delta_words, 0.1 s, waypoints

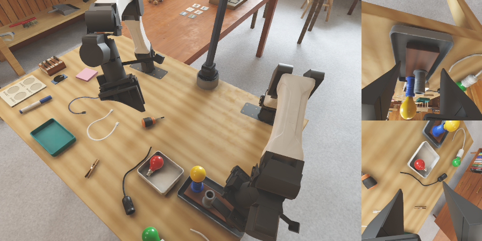R -130 480 467, 22 86 -45, 17 -49 -85, 75. L 134 640 207, -39 89 23, -59 -5 -81, 75. Camera 696, -2 77 64, 100 3 0

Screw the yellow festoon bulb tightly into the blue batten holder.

R right 0 tipaway 0 L right 13 up 55 near 8 tipnear 7 tipleft 3
